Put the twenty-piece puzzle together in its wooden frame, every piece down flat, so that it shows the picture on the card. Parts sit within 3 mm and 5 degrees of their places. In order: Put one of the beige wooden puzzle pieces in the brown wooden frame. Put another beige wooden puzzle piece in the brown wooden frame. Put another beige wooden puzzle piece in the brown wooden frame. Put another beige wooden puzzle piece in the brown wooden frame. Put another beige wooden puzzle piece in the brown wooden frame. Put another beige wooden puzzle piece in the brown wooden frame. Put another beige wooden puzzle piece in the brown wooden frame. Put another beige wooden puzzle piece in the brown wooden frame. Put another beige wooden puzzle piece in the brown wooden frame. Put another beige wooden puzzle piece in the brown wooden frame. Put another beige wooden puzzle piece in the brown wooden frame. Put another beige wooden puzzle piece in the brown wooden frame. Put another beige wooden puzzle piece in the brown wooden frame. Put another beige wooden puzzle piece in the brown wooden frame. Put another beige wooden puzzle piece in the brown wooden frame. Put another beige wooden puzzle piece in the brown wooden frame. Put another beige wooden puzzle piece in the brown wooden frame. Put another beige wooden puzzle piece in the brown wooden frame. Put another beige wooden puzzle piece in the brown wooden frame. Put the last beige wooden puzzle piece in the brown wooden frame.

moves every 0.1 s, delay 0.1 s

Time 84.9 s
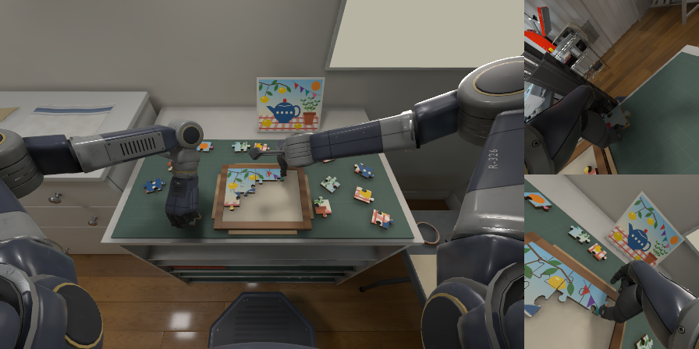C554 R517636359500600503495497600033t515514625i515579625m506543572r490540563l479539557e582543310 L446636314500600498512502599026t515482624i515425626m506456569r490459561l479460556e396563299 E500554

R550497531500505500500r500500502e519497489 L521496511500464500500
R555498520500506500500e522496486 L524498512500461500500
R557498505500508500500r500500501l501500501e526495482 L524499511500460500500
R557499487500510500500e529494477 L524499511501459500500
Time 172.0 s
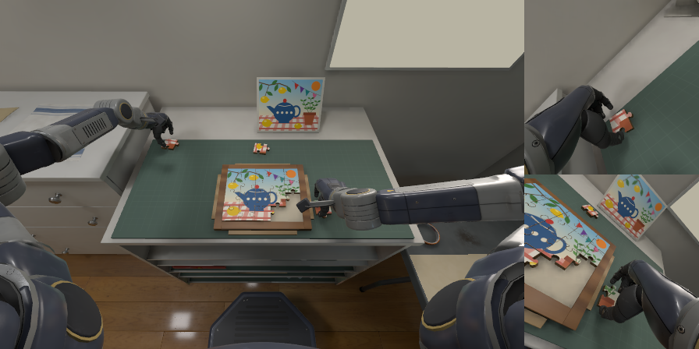C554 R542643325500600503498497600032t515514625i515579626m506543574r490540566l479539559e612556286 L410639394501600503483503401032t515486625i515421625m506457574r490460566l478461559e391563294 E500554

R501505499
R500503500
hold
hold
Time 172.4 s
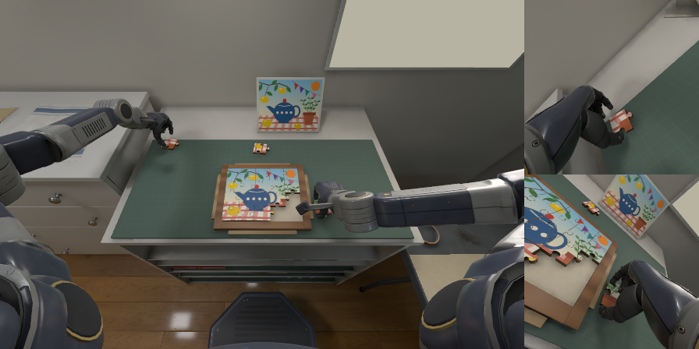C554 R542645325500600503499497600032t515514625i515579626m506543574r490540566l479539559e612558286 L410639394501600503483503401032t515486625i515421625m506457574r490460566l478461559e391563294 E500554

hold
Rt500505500i500495500
hold
Rt500505500i500495500
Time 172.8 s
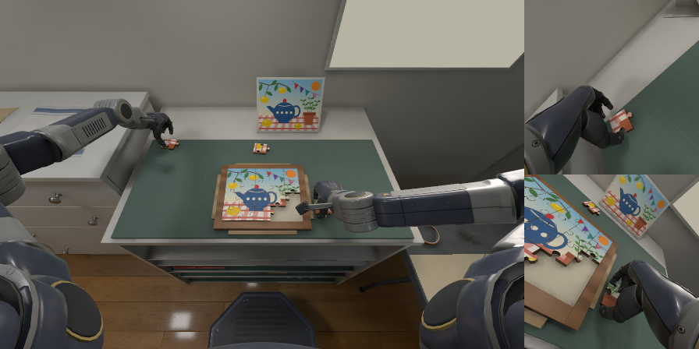C554 R542645325500600503498497600030t515516625i515577626m506543574r490540566l479539559e612558287 L410639394501600503483503401032t515486625i515421625m506457574r490460566l478461559e391563294 E500554

Rt500502499i500498499
Rt500504499i500495499m500500498r500500498l500500499
Rm500500497r500500497l500500498
Rt500505500m500500497l501500497
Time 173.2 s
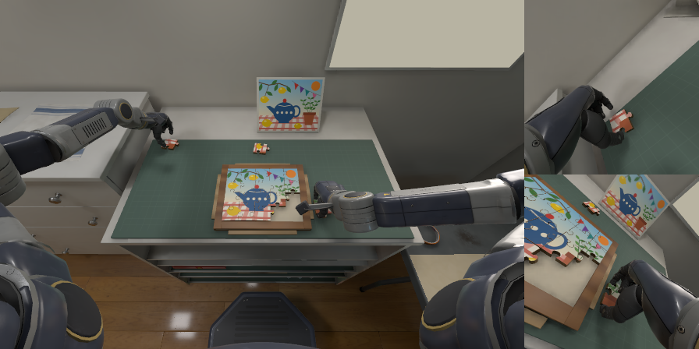C554 R542645325500600503498497600028t515516624i515576625m506543573r490540565l479539559e612558286 L410639394501600503483503401032t515486625i515421625m506457574r490460566l478461559e391563294 E500554

Rm500500497r500500497
hold
Rm500500498r499501498l500501499
hold
R501499500
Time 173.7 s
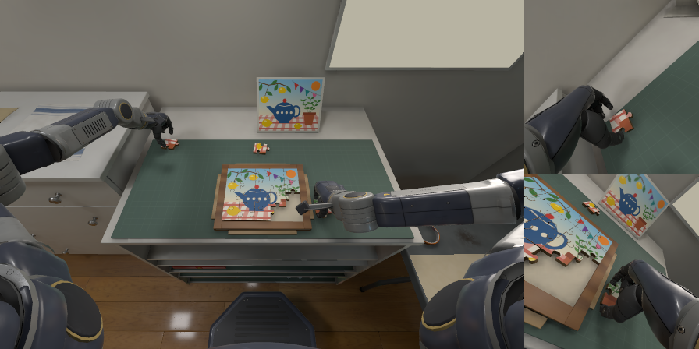C554 R542645325500600503499497600028t515517625i515575625m507543569r490541561l479540556e612558286 L410639394501600503483503401032t515486625i515421625m506457574r490460566l478461559e391563294 E500554

R503499501
R505499504
R508499506
R507500505
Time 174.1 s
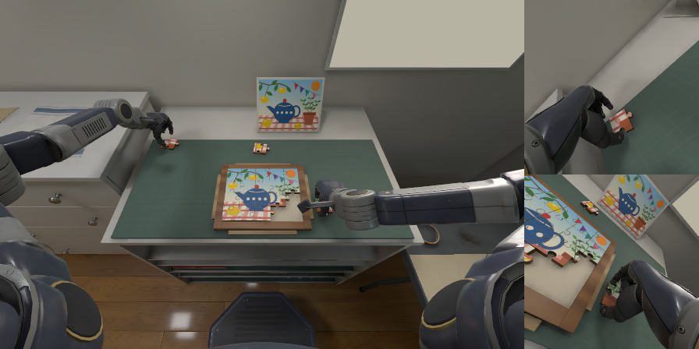C554 R544645326500600503498497600028t515516625i515575625m507543568r490541561l479540556e613558286 L410639394501600503483503401032t515486625i515421625m506457574r490460566l478461559e391563294 E500554

hold
R501500499
hold
R500500499
hold
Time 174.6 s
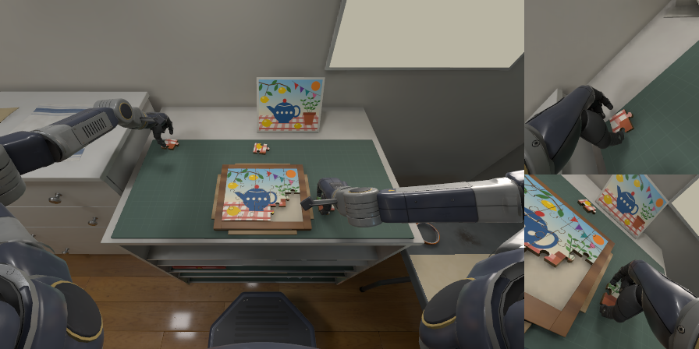C554 R545645328500600503499497600028t515517625i515575625m507543568r490541561l479540556e613557285 L410639394501600503483503401032t515486625i515421625m506457574r490460566l478461559e391563294 E500554

hold
Rt500502500i500498500
Rt501500500i500499500
Rt500498500i500501500
Rt500497500i500503500
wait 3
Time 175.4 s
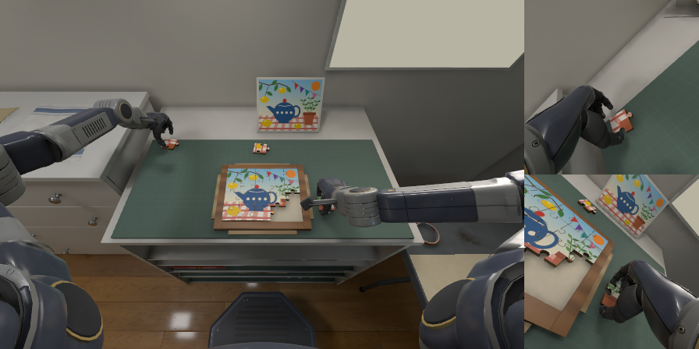C554 R545645328500600503498497600032t515514625i515579625m507543568r490541561l479540556e613557285 L410639394501600503483503401032t515486625i515421625m506457574r490460566l478461559e391563294 E500554

hold
R500493499t500498500
R499485500e498484502
R494481506500498500500t501500500m500500502r500500502l500500502
R484481516500495500500m500500504r500499503l500499502
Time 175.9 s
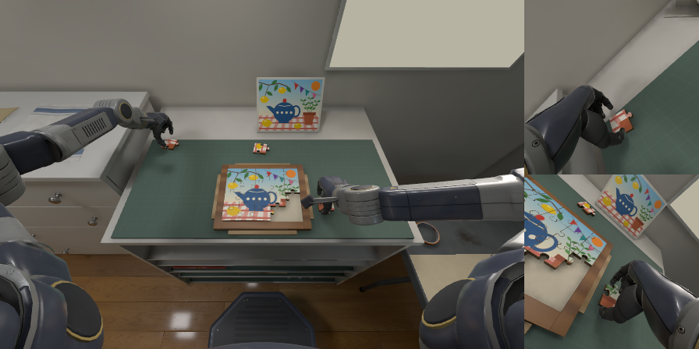C554 R545642328500600503499497600034t514513625i515579625m507543568r490541561l479540556e613553285 L410639394501600503483503401032t515486625i515421625m506457574r490460566l478461559e391563294 E500554

R469484534500489500500m500500505l500499503e475481527
R454488551500483500500t500501500r500500502l500500502e461482538
R443492562500476500500r500500502l501500502e451484541
R441496563500472500500r500500502e444485538
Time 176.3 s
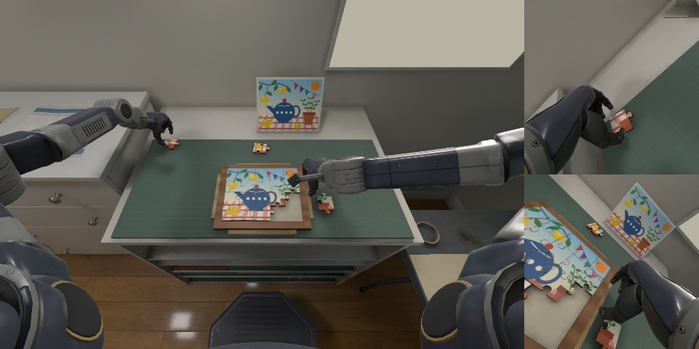C554 R532636343500600502482498598033t515513625i515579625m507543573r490540564l478539558e602545296 L410639394501600503483503401032t515486625i515421625m506457574r490460566l478461559e391563294 E500554

R456496547500475500500m500500501e454488526
R475496528501480501500e472492513
R485498519502483501500
R488499517502484501500
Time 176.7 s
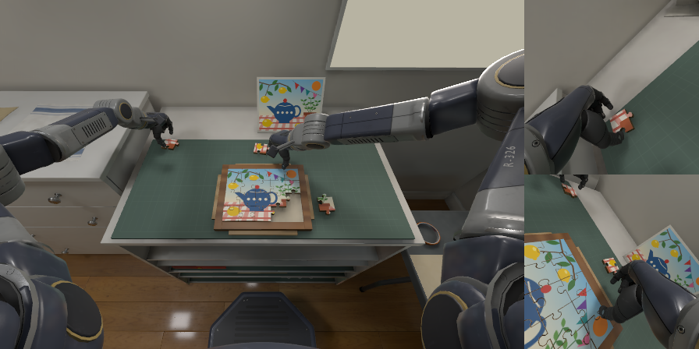C554 R513634362499600501450499587033t515514625i515579625m507543574r490540566l479539560e584539307 L410639393501600503483503401032t515486625i515421625m506457574r490460566l478461559e392563293 E500554

R493500510501482500500e513538502
R499501503500479500500e526553495
R506501497500477500500e524556491 Le502502502
R520500482500472500500e530549481
